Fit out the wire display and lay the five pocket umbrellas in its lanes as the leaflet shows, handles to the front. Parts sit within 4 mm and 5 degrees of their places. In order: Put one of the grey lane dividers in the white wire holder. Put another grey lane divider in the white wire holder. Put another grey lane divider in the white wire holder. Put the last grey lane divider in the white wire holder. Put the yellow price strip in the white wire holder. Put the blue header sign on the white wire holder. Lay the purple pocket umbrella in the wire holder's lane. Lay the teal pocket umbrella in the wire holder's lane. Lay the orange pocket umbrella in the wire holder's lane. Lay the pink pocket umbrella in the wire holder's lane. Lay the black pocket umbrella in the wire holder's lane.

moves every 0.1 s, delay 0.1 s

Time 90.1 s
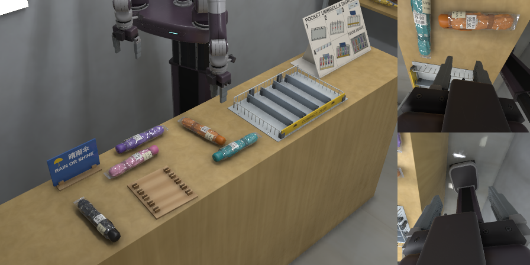C539 R422773713500600501412499548094e423660755 L513791658502600501437500578044e512676696

L433488489499501502500
L433487489
L434487490
L434487490500500501500
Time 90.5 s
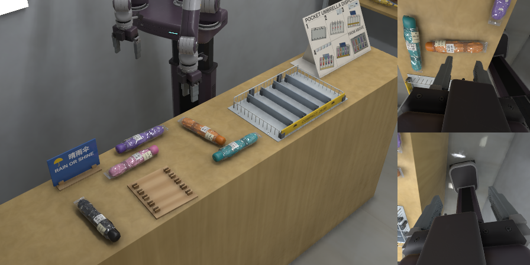C539 R422773713500600501412499548094e423660755 L485786653501600500438501578044e496675696

L434488489
L438489489
L443489491
L455491493
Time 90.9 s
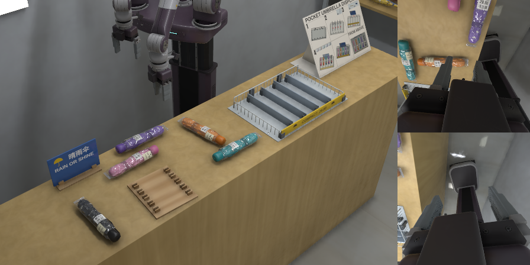C539 R422773713500600501412499548094e423660755 L458781648501600501438500578044e482678695

L468494496
L483496499
hold
hold
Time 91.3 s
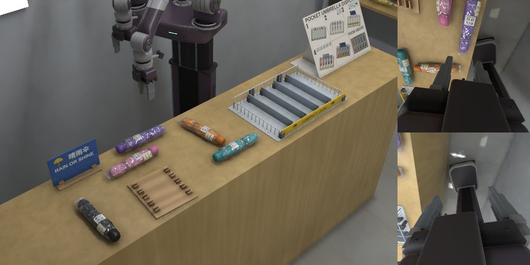C539 R422773713500600501412500548094e423659755 L447779646501600501438500578044e475682695

hold
hold
hold
B502499500
L500499501 B509496500
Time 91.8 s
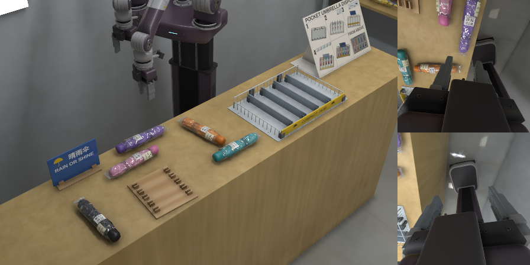C539 R422773713500600501412500548094e423660755 L447779646500600501438500578044e475681695

B519493500
B528489501
B536485501
B544482501
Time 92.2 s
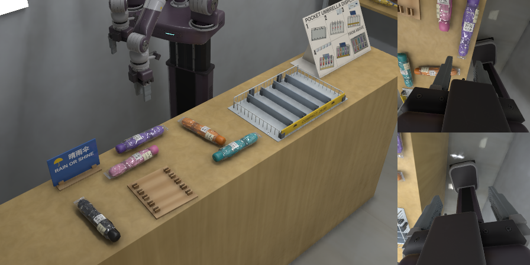C539 R417772708500600501412499548094e417660750 L442779642500600500438500578044e469682690

B551480500
B556478500
B557477501
B558477501
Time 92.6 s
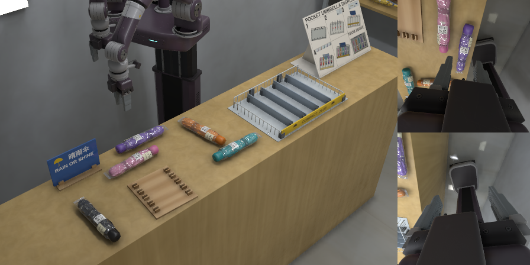C539 R398773693500600501412500548094e399660735 L423779627500600501438500578044e451682675

B557477501
B556478501
B551480501
B546482500
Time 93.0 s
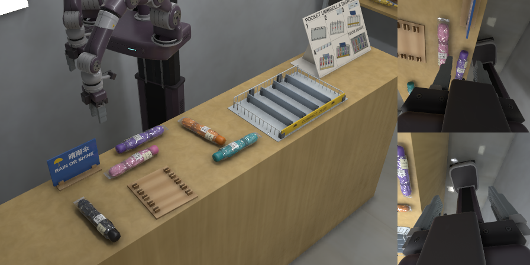C539 R378773676500600501412500547094e379659718 L403779609500600501437500578044e431681658

B538485500
B529488500
B520491500
B511495500
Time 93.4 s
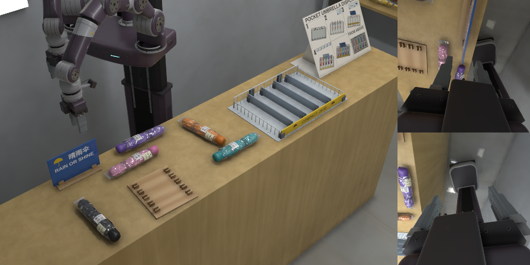C539 R363773664500600501412500547094e365659707 L389779597501600501437500578044e418681647

hold
hold
hold
hold
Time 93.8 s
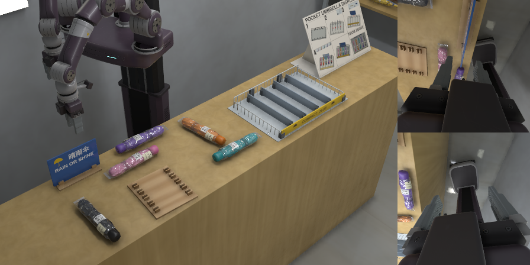C539 R362772663500600501412500547094e363659705 L387779596500600500437500578044e415681645

hold
hold
hold
hold
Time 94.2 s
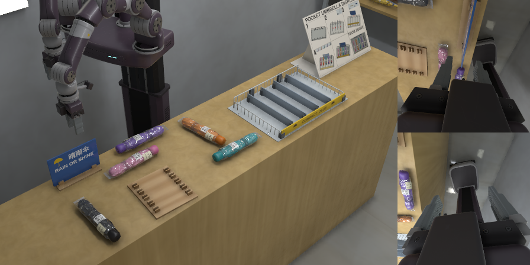C539 R362773662500600501412500547094e362660704 L387779596500600501437500578044e415682644

hold
L499500501500500500482
L493509496
L487519491
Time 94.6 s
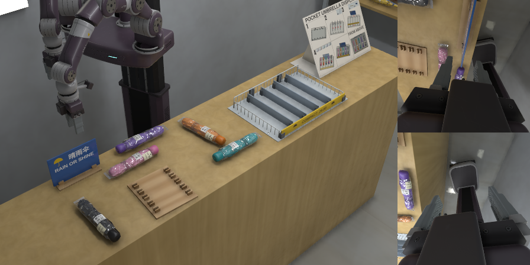C539 R362773662500600501412500547094e362660704 L387779596500600501437500578032e415682644

L486527491
L488532493
L493533496
L497532499
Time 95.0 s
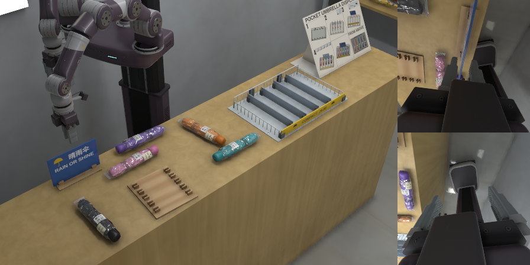C539 R362773662500600501412500547094e362660704 L381790592501600501437499578026e410692639

L499528501
L500524502
L500515501
L500506501
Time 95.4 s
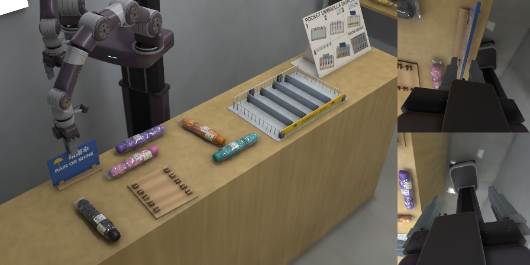C539 R362773662500600501412500547094e362659704 L381803591501600501437500578026e408701636

hold
hold
hold
L501499501500500500474
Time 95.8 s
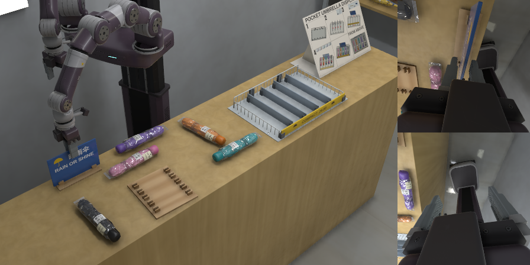C539 R362773662500600501412500547094e362659704 L381805591500600501437500578026e408702636

hold
L500500501
hold
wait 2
L500487501
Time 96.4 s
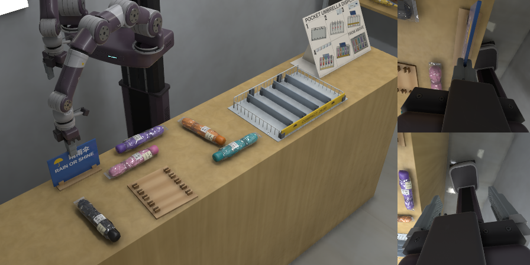C539 R362773662500600501412500547094e362660704 L381805591500600501437500578004e408703636

L502473502
L508462504
L518459508
L534468513
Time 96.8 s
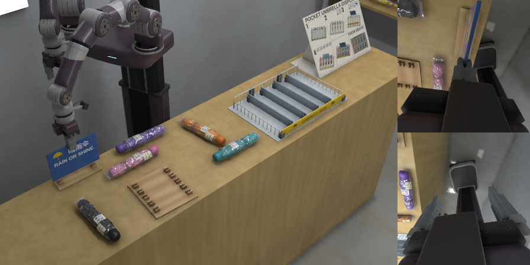C539 R362773662500600501412500547094e362660704 L382795592500600500437500578004e410695638

L549481518
L557492521
L561495522
L563496523
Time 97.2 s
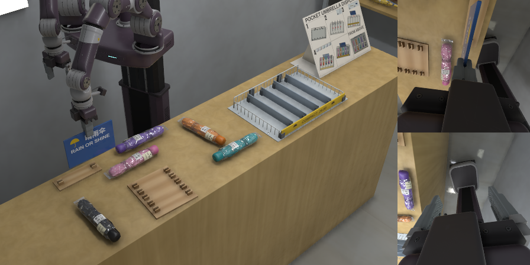C539 R362773662500600501412500547094e362660704 L400787598500600500437500578004e421681644

L562496523
L562496523
L562496524
L562497524
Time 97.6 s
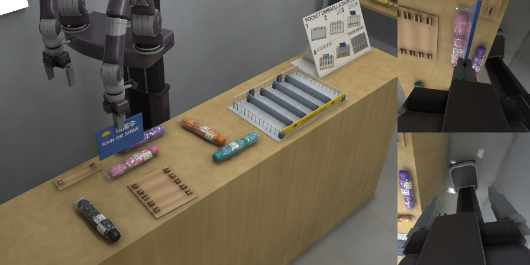C539 R362773662500600501412500547094e362660704 L427786607499600500437500578004e436673649

L562497524
L562497526
L560496528
L559496531
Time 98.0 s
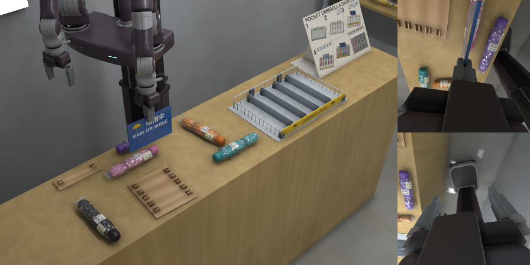C539 R362773662500600501412500547094e362660704 L454785617499600500437500578004e451669654

L559496533
L556496536501500499500
L554496539
L553496542501499499500
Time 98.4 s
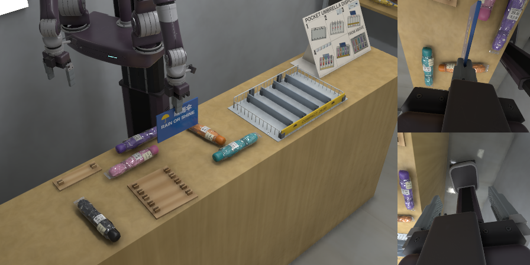C539 R362773662500600501412500547094e362660704 L479784629499600500437500578004e464667662

L551496544
L549496547
L546497549
L544497551
